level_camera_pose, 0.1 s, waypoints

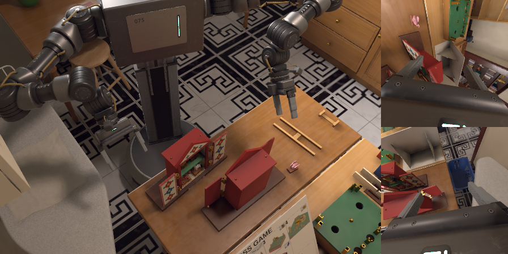R -216 973 572, 41 71 -58, -81 0 -58, 110. L 328 977 751, 22 71 -67, 22 -71 -67, 100. Base. Camera 1314, -1 82 58, 100 1 0
R446743393541571442419500442110 L582744438522571433522429433100 B500500500

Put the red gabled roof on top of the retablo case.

done
